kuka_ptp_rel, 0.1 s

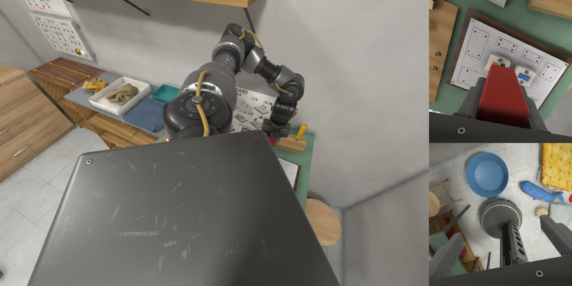R joints 167 61 -135 140 -84 40 -162, 307 -402 544, 0 0 -100, -64 -77 0, 110. L joints 88 71 -114 106 -65 -8 7, 402 498 215, 1 1 -100, 90 -44 1, 42. Torso joints 933. Base. Head 80 52. Camera 60 71 822, 11 61 -79, 98 -17 0

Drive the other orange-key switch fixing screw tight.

R: PTP_REL {A1 0.37, A2 0.38, A3 -0.10, A4 0.14, A5 -0.35, A6 0.08, A7 -0.25}
L: PTP_REL {A1 0.60, A2 0.26, A3 0.34, A4 0.84, A5 -0.97, A6 -0.16, A7 0.84}
L: GRIP(31.9)
